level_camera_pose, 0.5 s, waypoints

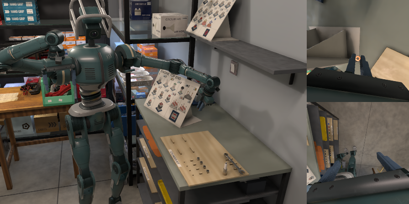R -409 424 1167, 0 100 0, -82 0 -57, 110. L 295 706 1558, -25 91 32, 35 39 -85, 15. Base. Camera 842, 0 40 92, 100 -1 0
R398606542500600500418500443110 L574676639475591532535539415015 B500500500

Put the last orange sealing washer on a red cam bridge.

L590663666480597512536519409009
